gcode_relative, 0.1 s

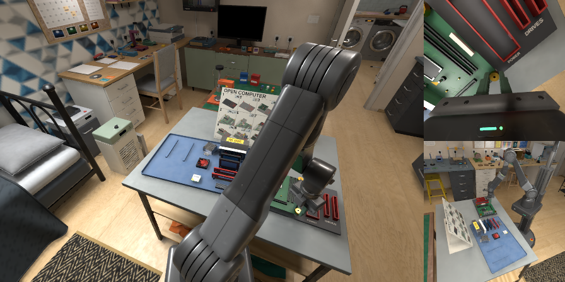R 297 -356 48, 0 0 -100, -89 -46 0, 20. Base. Camera -85 -4 744, 76 -2 -65, -3 -100 0

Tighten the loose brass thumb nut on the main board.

G91 G1 X-0.4 Y0.3 Z0.3 A0.0 B0.0 C-6.2 S0.0
